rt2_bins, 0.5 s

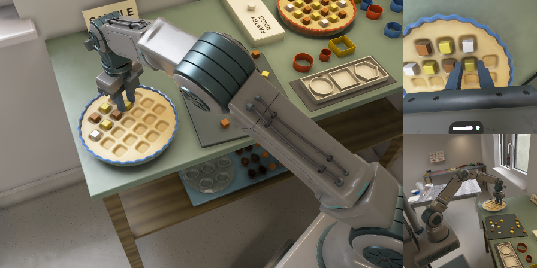R 696 50 44, 0 0 -100, 16 -99 0, 27. Camera 107 407 829, 40 -43 -81, -73 -68 1

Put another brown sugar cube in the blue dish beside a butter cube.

0 127 124 142 128 128 129 192
